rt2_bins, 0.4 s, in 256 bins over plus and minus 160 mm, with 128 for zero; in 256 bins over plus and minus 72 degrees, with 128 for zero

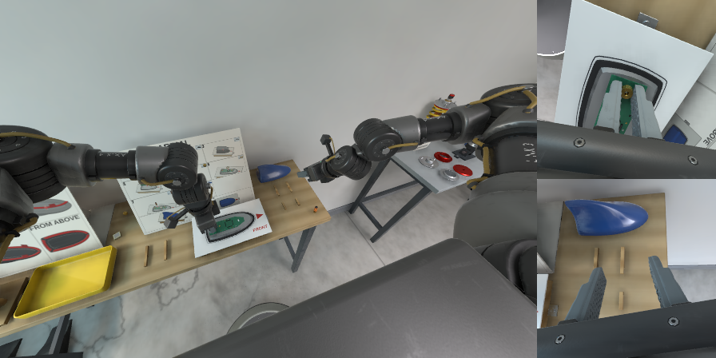R 512 -308 146, 65 15 -74, 21 -98 0, 50. L 453 66 59, 0 0 -100, 99 14 0, 13. Base. Camera 124 -26 622, 63 -21 -75, -32 -95 0

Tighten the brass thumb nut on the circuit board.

0 128 128 128 128 128 128 139 128 128 128 128 128 122 238 128 128 128
